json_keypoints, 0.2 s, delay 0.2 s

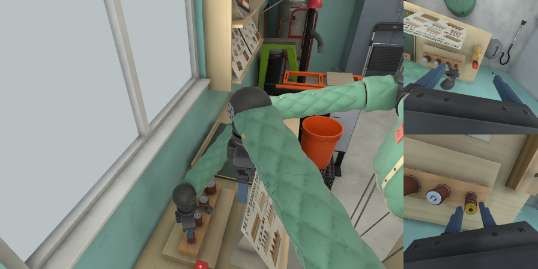R 839 219 147, 0 0 -100, -39 92 0, 37. L 619 318 584, 0 0 -100, 0 100 0, 110. Base. Camera 581 770 1058, 25 -77 -59, -96 -26 -6
{"right": {"points": [839.2, 218.7, 267.5, 850.2, 192.2, 147.5, 827.7, 244.9, 147.5]}, "left": {"points": [619.6, 317.7, 703.6, 619.2, 382.8, 583.6, 619.3, 252.8, 583.6]}, "base": [0.0, 0.0, 0.000]}

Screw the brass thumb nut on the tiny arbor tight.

{"right": {"points": [839.5, 218.3, 267.2, 846.7, 211.1, 147.2, 831.5, 224.7, 147.2]}, "left": {"points": [619.5, 317.8, 703.6, 619.1, 382.8, 583.6, 619.2, 252.8, 583.6]}}
